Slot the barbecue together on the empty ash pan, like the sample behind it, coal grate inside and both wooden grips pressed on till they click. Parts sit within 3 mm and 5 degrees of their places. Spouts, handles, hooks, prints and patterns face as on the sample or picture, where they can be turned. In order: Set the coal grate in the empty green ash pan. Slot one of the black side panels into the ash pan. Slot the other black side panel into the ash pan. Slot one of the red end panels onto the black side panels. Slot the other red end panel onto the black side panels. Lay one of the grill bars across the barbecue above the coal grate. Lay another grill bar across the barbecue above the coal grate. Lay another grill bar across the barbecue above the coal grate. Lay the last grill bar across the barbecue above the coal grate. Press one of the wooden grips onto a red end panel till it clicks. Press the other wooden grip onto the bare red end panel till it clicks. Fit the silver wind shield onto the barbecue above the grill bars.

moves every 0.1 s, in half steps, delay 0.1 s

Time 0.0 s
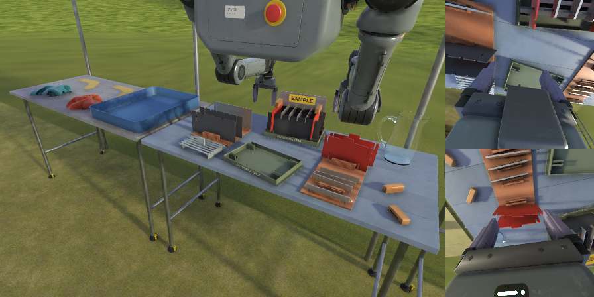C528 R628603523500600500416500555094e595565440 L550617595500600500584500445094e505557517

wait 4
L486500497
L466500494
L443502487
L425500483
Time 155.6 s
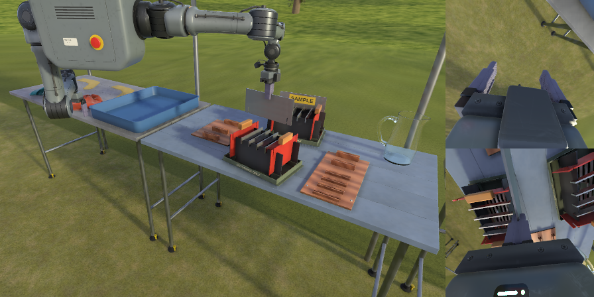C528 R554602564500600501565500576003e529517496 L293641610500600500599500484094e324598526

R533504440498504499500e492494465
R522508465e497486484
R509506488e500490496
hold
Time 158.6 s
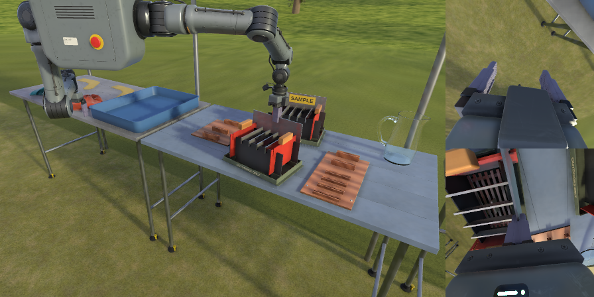C528 R560624553499600500567501574003e530515499 L293641610500600500599500484094e324598526

hold
hold
hold
hold
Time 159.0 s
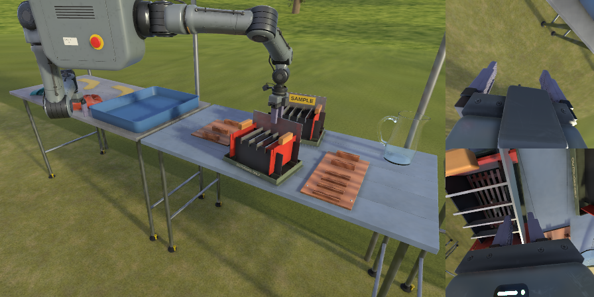C528 R560625553499600500567501574035e530516499 L293641610500600500599500484094e324598526

hold
R500498500
R500484500
R501468498
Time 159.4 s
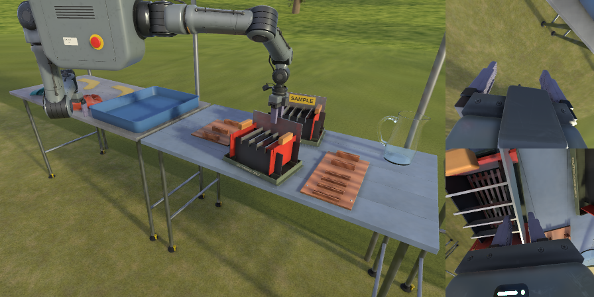C528 R560622553499600500567501574035e530515499 L293641610500600500599500484094e324598526

R498446495
R492432488
R481432471
R473444458e480480439
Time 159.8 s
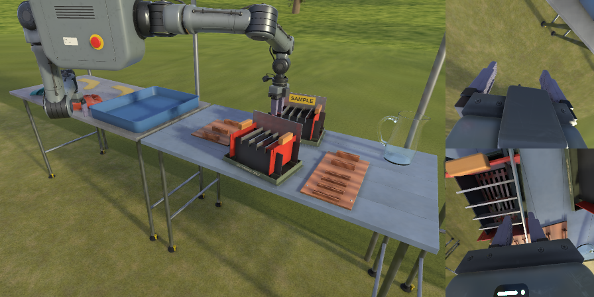C528 R557608549500600500567500574035e527513490 L293641610500600500599500484094e324598526

R476460461e483474453
R483474472e488476470
R492486488e494486483
Re499496497
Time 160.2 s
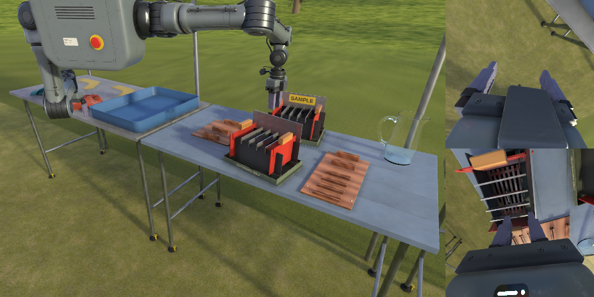C528 R554604544500600500567500574035e525509482 L293641610500600500599500484094e324598526

hold
hold
hold
hold
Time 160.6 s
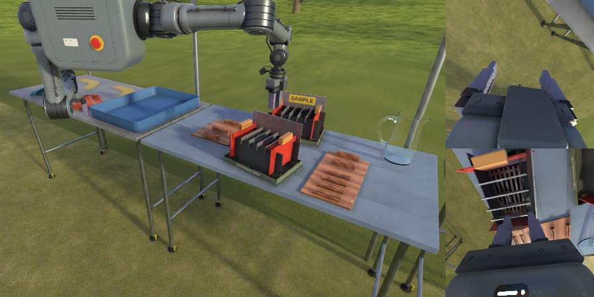C528 R554604544499600500567501574035e525509482 L293641610500600500599500484094e324598526

hold
hold
hold
hold
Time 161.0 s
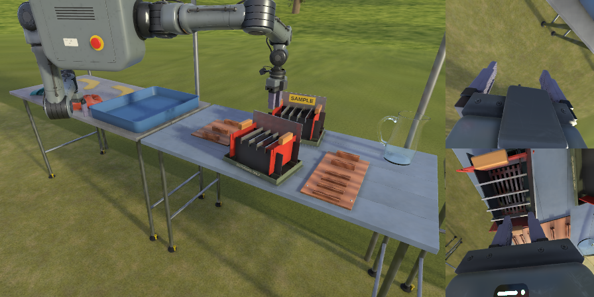C528 R554604544499600500567501574035e525509482 L293641610500600500599500484094e324598526

hold
hold
hold
hold
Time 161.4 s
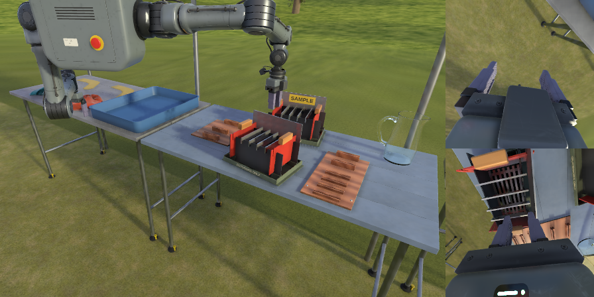C528 R554604544499600500567501574035e525509482 L293641610500600500599500484094e324598526

done
